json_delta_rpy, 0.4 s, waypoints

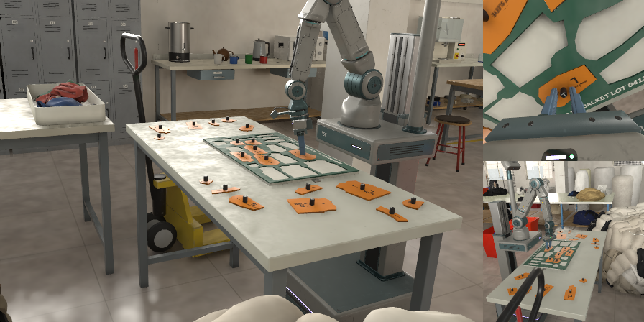R 320 12 850, -15 9 -98, -51 -86 0, 24. Base. Camera 1275 1430 1329, -43 -85 -30, -90 44 4

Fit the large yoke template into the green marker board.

{"arm": {"position": {"x": 4.9, "y": 8.4, "z": 21.5}, "rotation": {"roll": -0.2, "pitch": 0.0, "yaw": -0.1}, "grip": 0.29}, "base": {"forward": -0.3, "left": 0.0, "turn_left": 0.0}}
